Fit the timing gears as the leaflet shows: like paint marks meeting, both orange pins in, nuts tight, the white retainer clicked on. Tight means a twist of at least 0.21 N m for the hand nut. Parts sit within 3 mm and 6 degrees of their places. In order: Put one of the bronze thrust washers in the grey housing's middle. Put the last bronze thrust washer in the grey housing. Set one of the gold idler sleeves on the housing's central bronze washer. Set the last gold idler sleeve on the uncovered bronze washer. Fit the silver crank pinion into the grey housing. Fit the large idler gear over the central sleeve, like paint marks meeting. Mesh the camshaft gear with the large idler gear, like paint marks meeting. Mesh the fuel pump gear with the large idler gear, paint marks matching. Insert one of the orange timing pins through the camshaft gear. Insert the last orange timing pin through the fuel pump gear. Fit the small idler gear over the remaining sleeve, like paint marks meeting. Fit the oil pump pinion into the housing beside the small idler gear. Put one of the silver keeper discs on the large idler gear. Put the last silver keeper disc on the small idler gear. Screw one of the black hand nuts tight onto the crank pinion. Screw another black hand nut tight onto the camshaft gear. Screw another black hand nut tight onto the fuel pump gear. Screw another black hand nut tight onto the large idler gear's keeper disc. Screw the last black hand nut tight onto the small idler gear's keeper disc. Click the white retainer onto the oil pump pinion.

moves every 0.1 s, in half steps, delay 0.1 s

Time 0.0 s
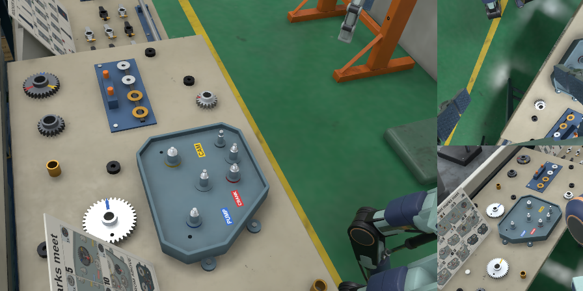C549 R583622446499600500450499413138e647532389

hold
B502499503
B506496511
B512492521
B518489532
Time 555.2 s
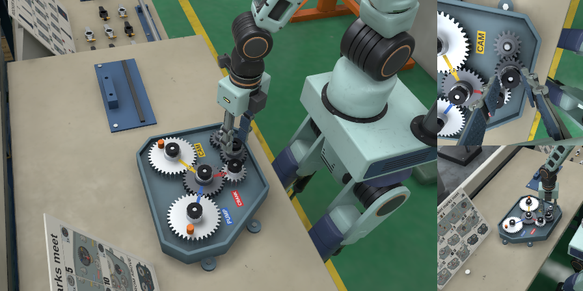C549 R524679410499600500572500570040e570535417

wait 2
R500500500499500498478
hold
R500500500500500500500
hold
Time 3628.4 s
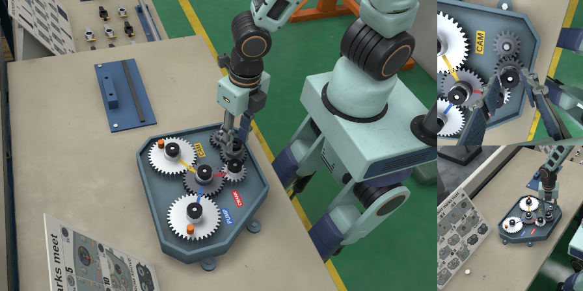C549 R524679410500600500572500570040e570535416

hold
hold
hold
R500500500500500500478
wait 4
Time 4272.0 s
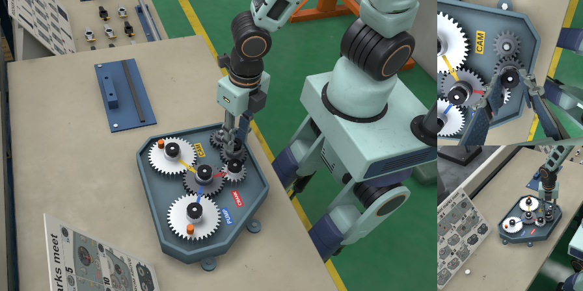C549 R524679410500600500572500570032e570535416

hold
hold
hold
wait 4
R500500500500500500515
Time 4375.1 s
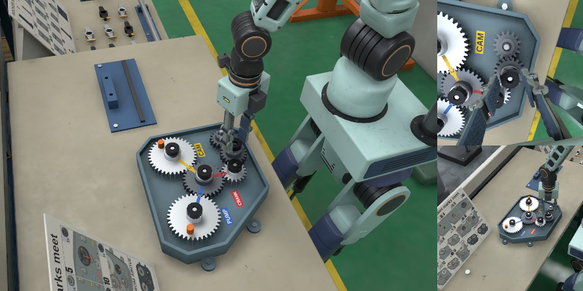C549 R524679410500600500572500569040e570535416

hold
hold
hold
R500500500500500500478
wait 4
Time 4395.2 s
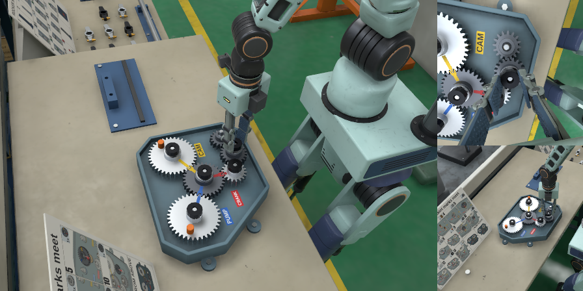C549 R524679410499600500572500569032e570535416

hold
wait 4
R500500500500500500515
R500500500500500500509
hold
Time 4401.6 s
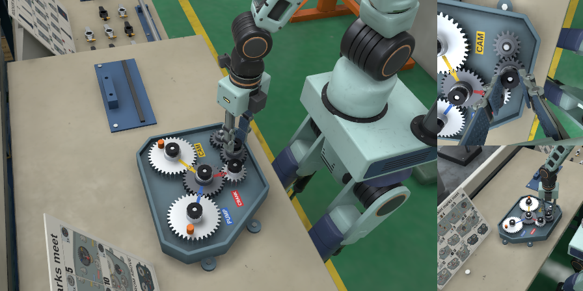C549 R524679410499600501572500569031e570535416

hold
hold
hold
hold
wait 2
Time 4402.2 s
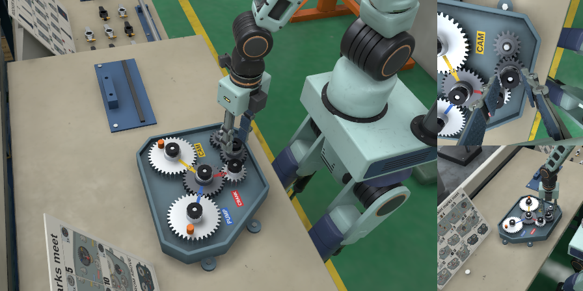C549 R524679410499600500572501569041e570534417

R500500500500500500478
hold
hold
hold
hold
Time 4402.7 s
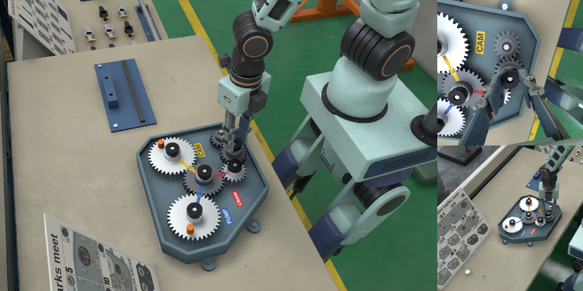C549 R524679410499600500572501569032e570534417

hold
hold
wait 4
R499500498500500500515
R499500498500500500509
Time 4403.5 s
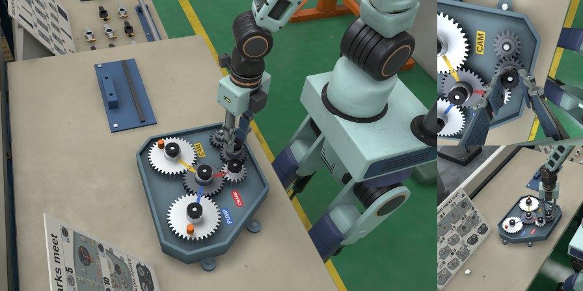C549 R524679410499600500572501569031e570534417

hold
hold
hold
hold
hold
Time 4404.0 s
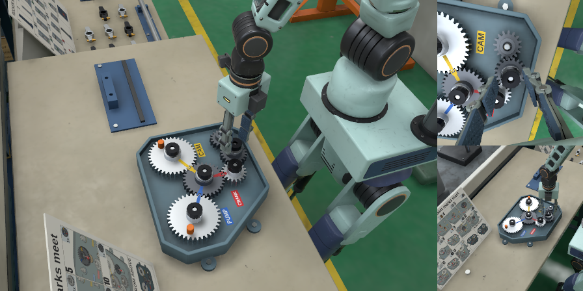C549 R523679410499600500572501569046e570534417

R500500500500500500505
hold
hold
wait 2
R500500500500500500477
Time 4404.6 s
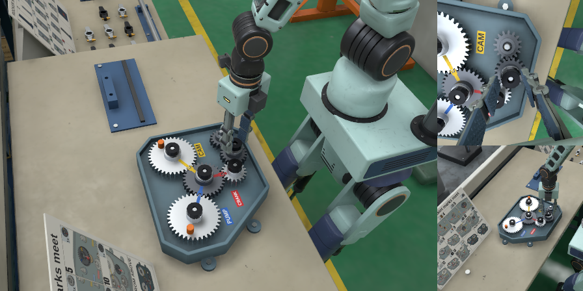C549 R524679410499600500572501569041e570534417

hold
hold
hold
hold
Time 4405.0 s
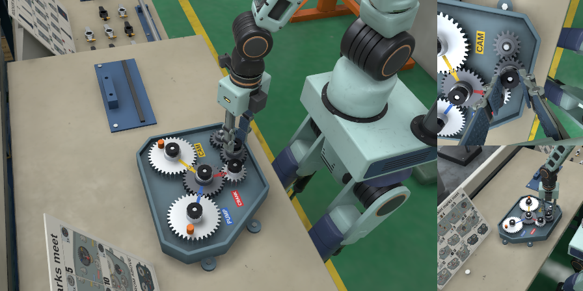C549 R524679410499600500572501569032e570534417

hold
hold
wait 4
R499500498500498500515
R499500498500498500509
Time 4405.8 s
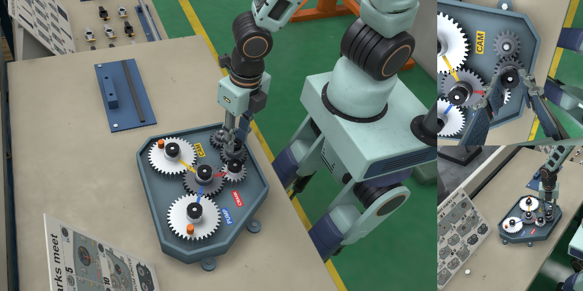C549 R524679410499600500572501569031e570534417

R500500500
hold
hold
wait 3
R500500500500500500478
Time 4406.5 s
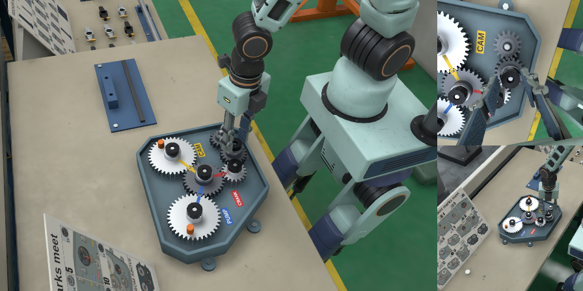C549 R524679410499600500572501570040e570534417

hold
hold
hold
hold
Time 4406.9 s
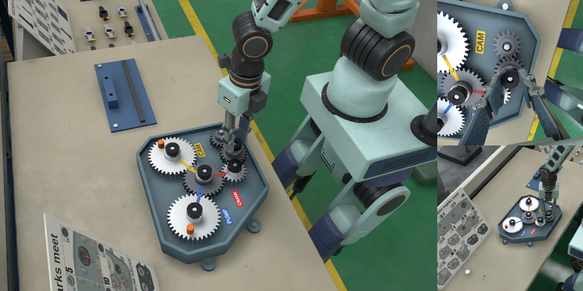C549 R524679410499600500572500570032e570534417

hold
hold
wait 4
R499500498500500500515
R499500498500500500509
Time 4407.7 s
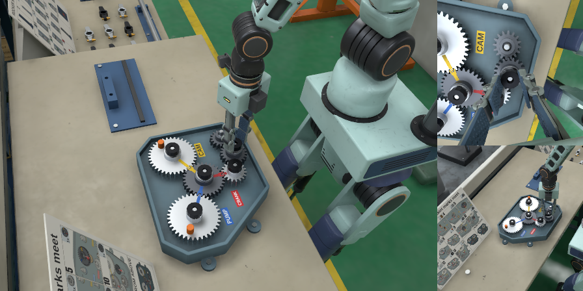C549 R524679410499600500572500570031e570535417

hold
hold
R501500502
hold
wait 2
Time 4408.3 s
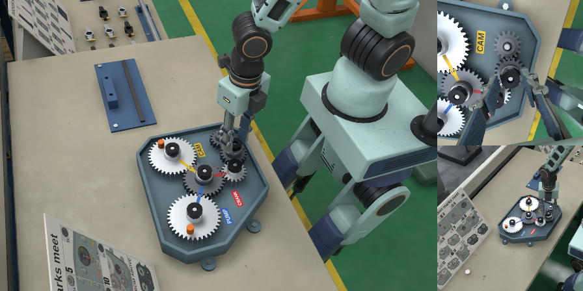C549 R524679410499600500572500570041e570535417

R500500500500500500478
hold
hold
hold
hold
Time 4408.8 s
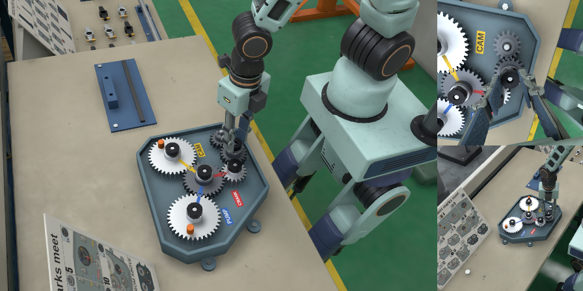C549 R524679410499600500572500570032e570535417

hold
hold
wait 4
R499500498500500500515
R499500498500500500509
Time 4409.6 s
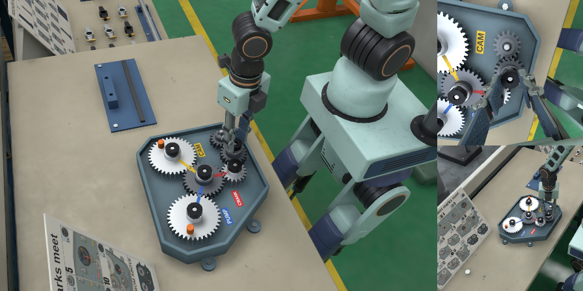C549 R524679410499600500572500570031e570535417

hold
hold
hold
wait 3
R501500502500500500478
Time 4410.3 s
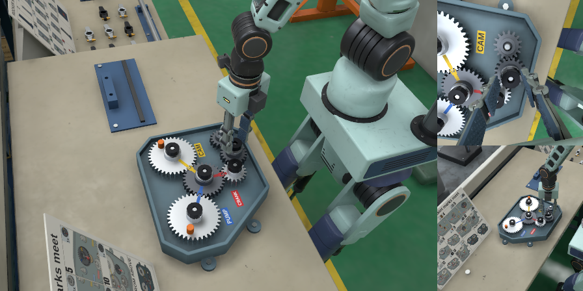C549 R523679410499600500572500570041e570535416

hold
hold
hold
hold
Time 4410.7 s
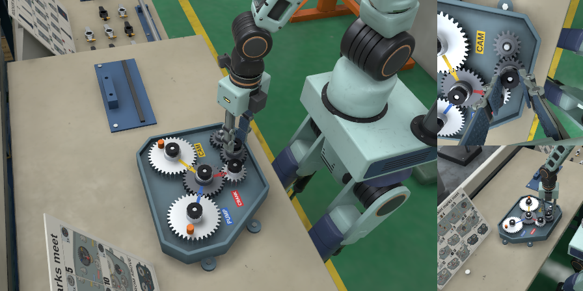C549 R524679410499600500572500570032e570535417

hold
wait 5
R499500498500500500515
R499500498500500500509
hold
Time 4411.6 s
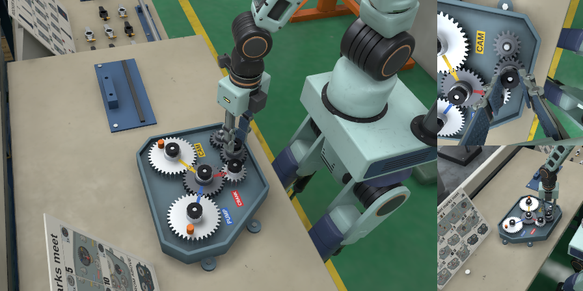C549 R524679410499600500572500570031e570535416

hold
hold
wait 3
R501500502500500500478
hold
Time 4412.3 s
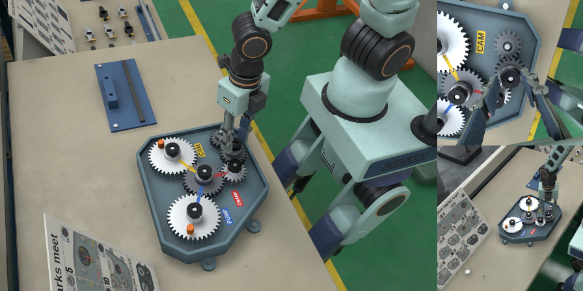C549 R524679410499600500572500570040e570535416

hold
hold
hold
hold
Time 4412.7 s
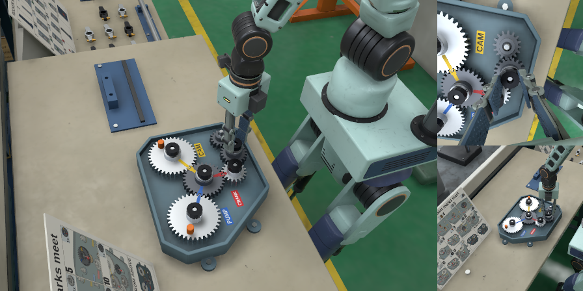C549 R524679410499600500572500570032e570535417

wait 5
R500498500500500500515
R500498500500500500509
hold
hold
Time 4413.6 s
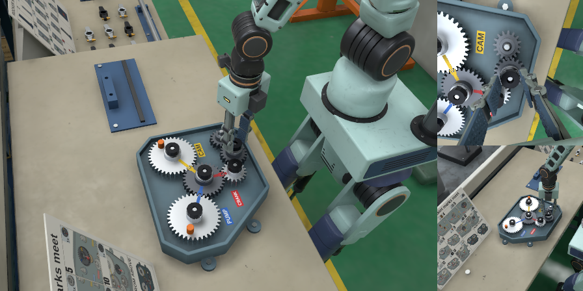C549 R524679410499600500572500570041e570534417

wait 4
R500500500500500500478
hold
hold
hold
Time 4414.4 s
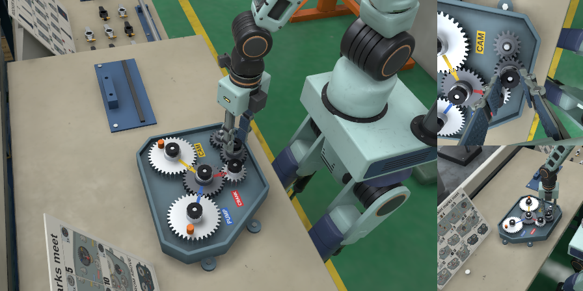C549 R524679410499600500572500570032e570534417

hold
hold
hold
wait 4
R499500498500500500514
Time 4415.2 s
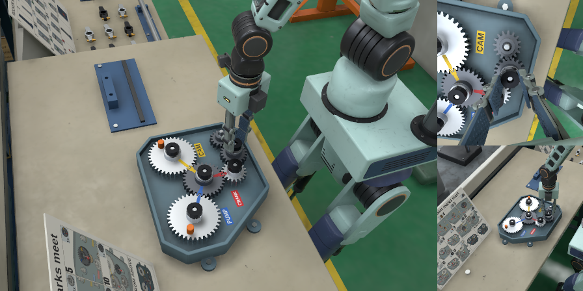C549 R524679410499600500572500570031e570534417

R499500498500500500509
hold
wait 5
R500500500500500500478
hold
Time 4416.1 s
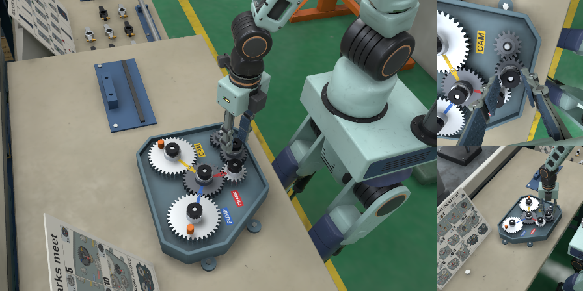C549 R524679410499600500572500570041e570534417

hold
R500500500
hold
hold
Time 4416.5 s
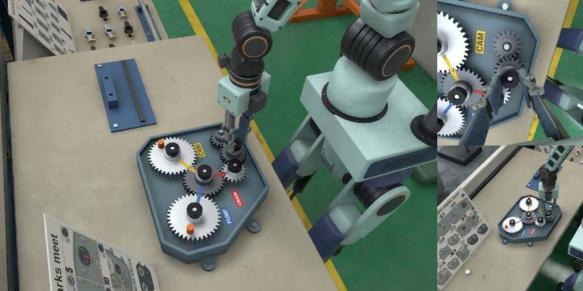C549 R524679410500600500572500570032e570534417

hold
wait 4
R500500500500500500515
R500500500500500500509
hold
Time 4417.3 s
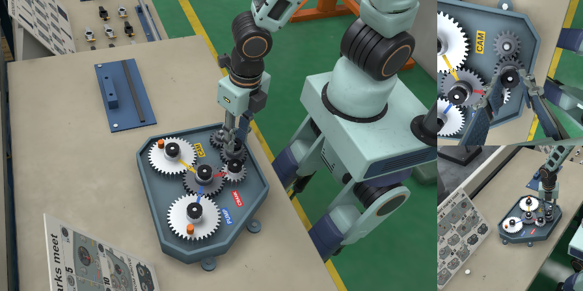C549 R524679410500600500572500570033e570534417

hold
hold
hold
hold
hold
R500500500500500500478
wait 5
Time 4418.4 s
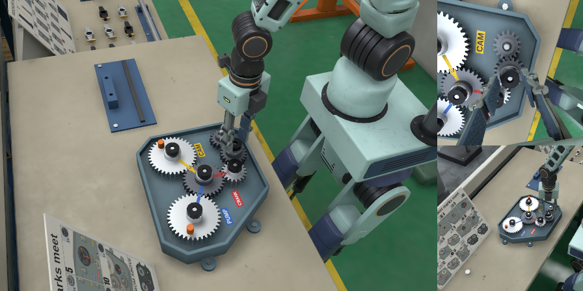C549 R524679410500600500572500570040e570534417

hold
hold
hold
hold
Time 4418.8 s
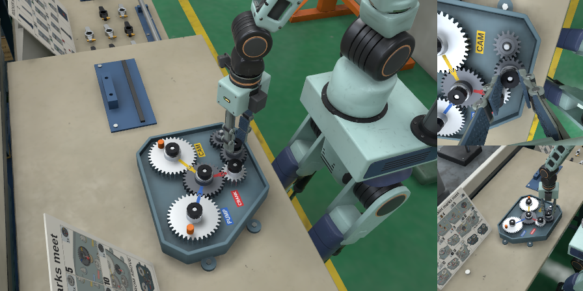C549 R524679410500600500572500570031e570534417

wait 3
R500500500500500500514
R500500500500500500509
hold
hold
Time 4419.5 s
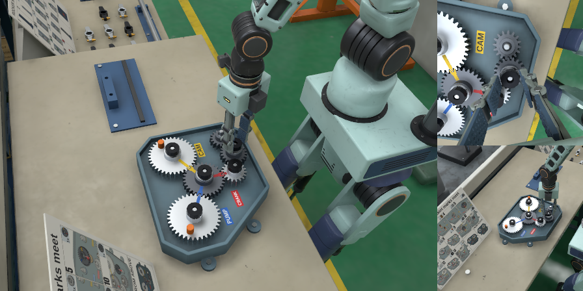C549 R524679410500600500572500570042e570534417

hold
hold
hold
hold
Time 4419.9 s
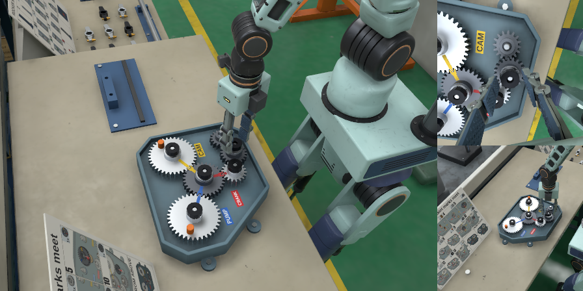C549 R524679410500600500572500570041e570534417

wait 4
R500500500500500500478
hold
hold
hold
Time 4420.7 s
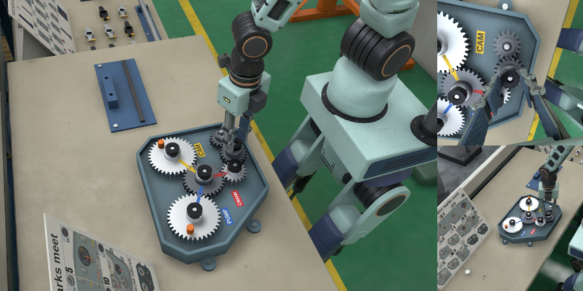C549 R524679410500600500572500570032e570534417

hold
hold
hold
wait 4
R500500500500500500515
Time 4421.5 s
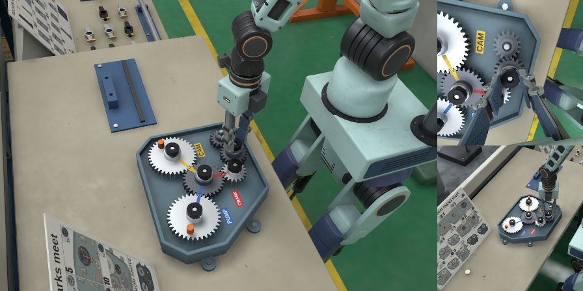C549 R524679410500600500572500570031e570534417

R500500500500500500509
hold
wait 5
R500500500500500500478
hold
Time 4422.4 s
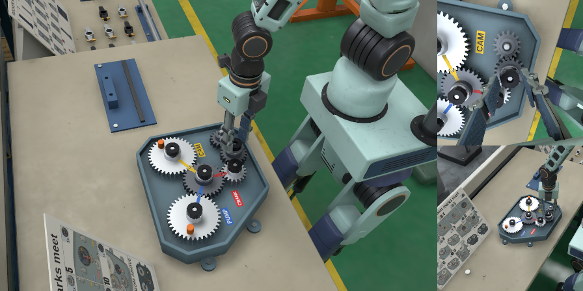C549 R524679410500600500572500570041e570534417

hold
hold
hold
hold
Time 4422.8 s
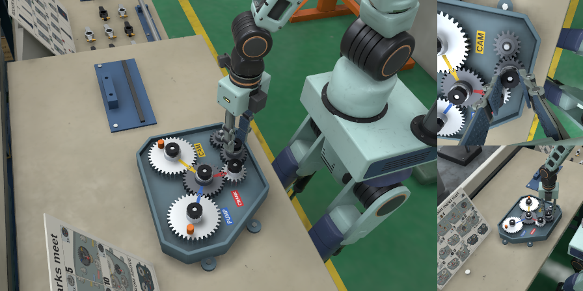C549 R524679410500600500572500570032e570534417

hold
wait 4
R500500500500500500514
R500500500500500500509
hold
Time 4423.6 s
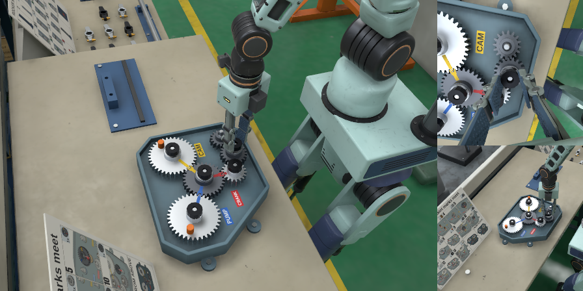C549 R524679410500600500572500570032e570534417

hold
hold
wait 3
R500500500500500500478
hold
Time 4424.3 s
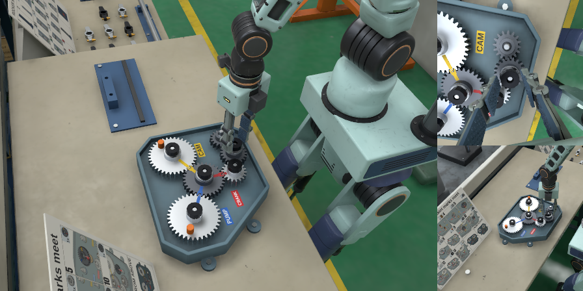C549 R524679410500600500572500570040e570534417

hold
hold
hold
hold
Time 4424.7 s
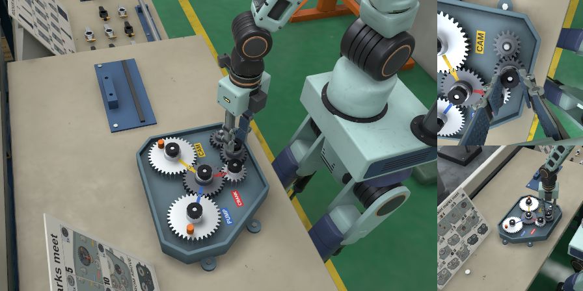C549 R524679410500600500572500570032e570534417

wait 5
R500500500500500500514
R500500500500500500509
hold
hold
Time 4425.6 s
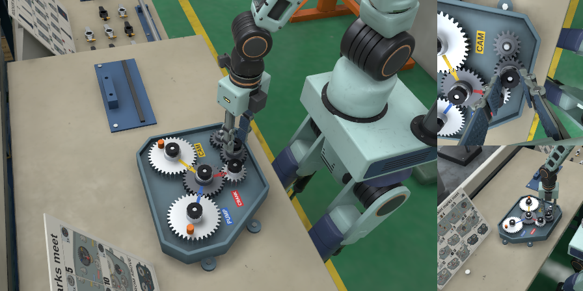C549 R524679410500600500572500570039e570534417

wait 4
R500500500500500500478
hold
hold
hold
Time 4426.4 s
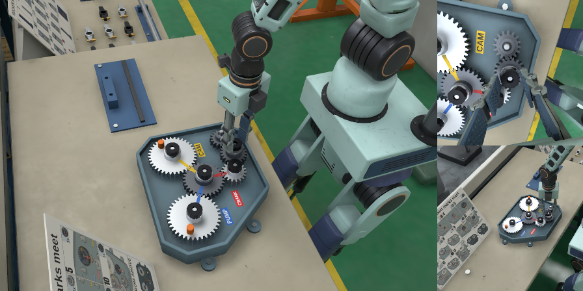C549 R524679410500600500572500570033e570534417

hold
hold
hold
hold
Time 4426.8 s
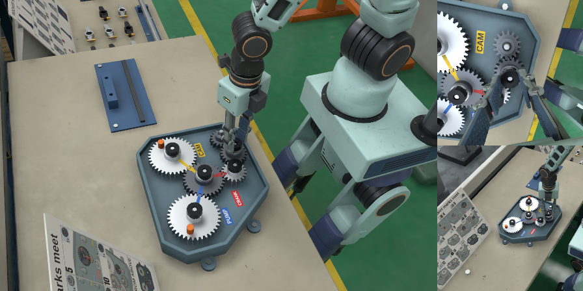C549 R524679410500600500572500570031e570534417

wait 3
R500500500500500500515
R500500500500500500509
hold
hold
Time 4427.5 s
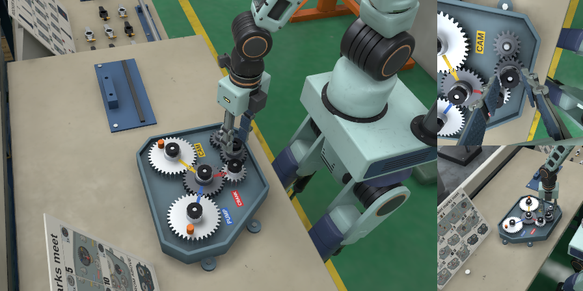C549 R524679410500600500572500570040e570534417

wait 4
R500500500500500500478
hold
hold
hold
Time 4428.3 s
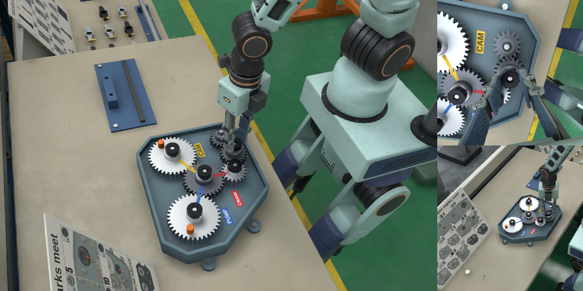C549 R524679410500600500572500570032e570534417

hold
hold
hold
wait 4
R500500500500500500514
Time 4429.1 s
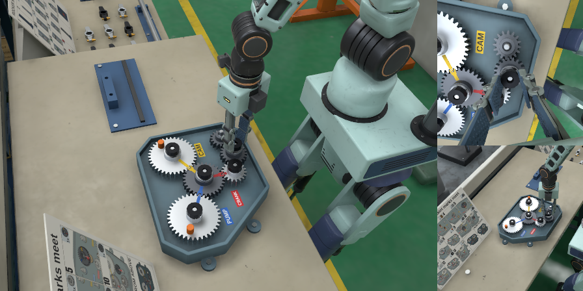C549 R524679410500600500572500570031e570534417

R500500500500500500509
hold
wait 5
R500500500500500500478
hold
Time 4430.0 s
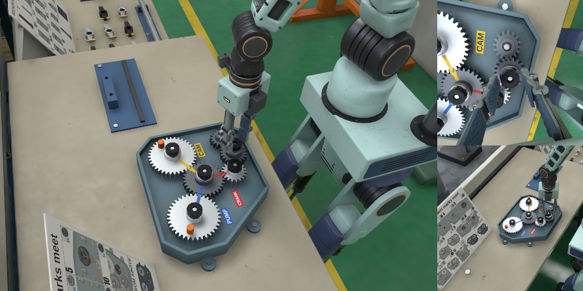C549 R524679410500600500572500570041e570534417

hold
hold
hold
hold
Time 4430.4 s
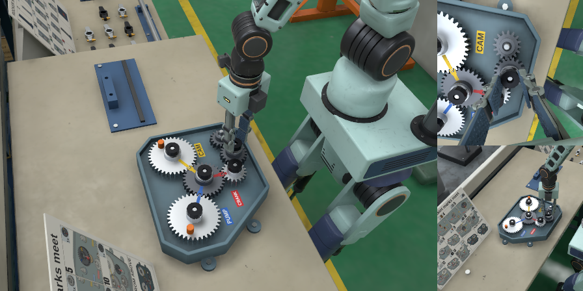C549 R524679410500600500572500570032e570534417

hold
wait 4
R500500500500500500515
R500500500500500500509
hold
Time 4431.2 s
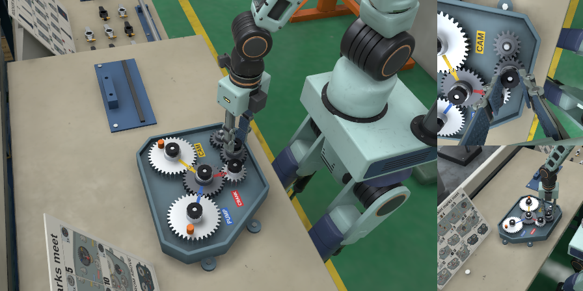C549 R524679410500600500572500570032e570534417

hold
hold
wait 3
R500500500500500500478
hold
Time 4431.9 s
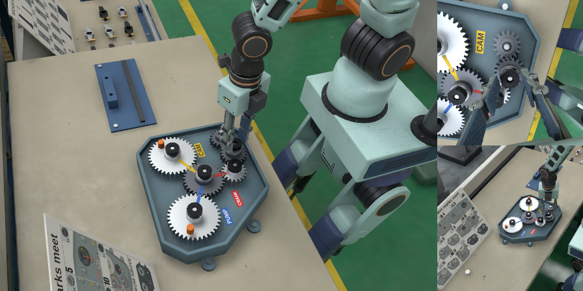C549 R524679410500600500572500570040e570534417

hold
hold
hold
hold
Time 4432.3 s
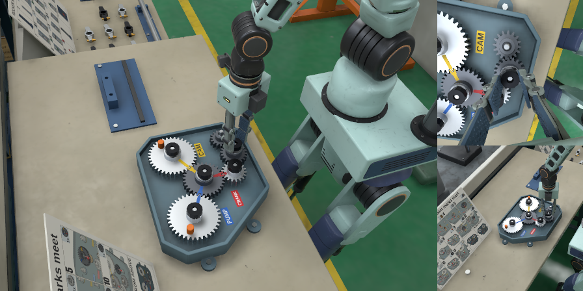C549 R524679410500600500572500570032e570534417

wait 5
R500500500500500500515
R500500500500500500509
hold
hold
